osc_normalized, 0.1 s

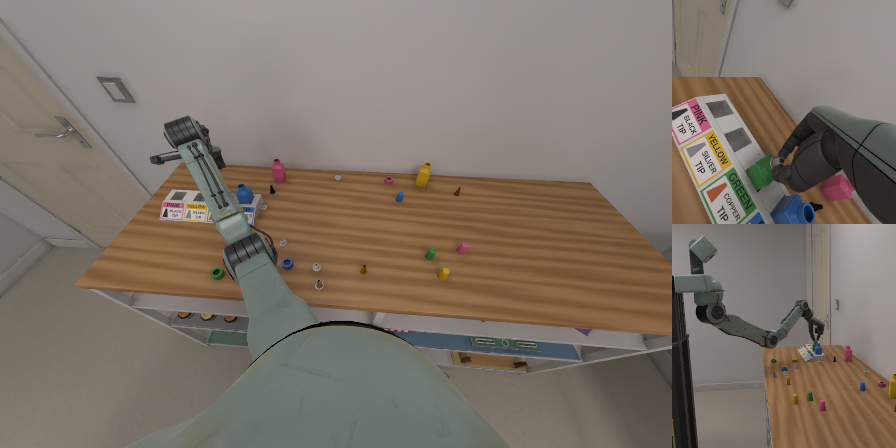R 694 481 127, 0 0 -100, 90 43 0, 4, tips 20 40 149, 21 72 149, 8 54 76, -13 51 67. Base. Head 5 50. Camera 106 6 638, 64 5 -77, 8 -100 0

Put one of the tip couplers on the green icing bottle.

[0.000, -0.003, 0.021, 0.000, 0.000, 0.000, 0.73, 0.000, -0.028, 0.000, -0.001, 0.028, -0.001, 0.000, -0.003, 0.016, 0.000, -0.003, 0.019, 0.000, 0.000, 0.000, 0.000, 0.000]
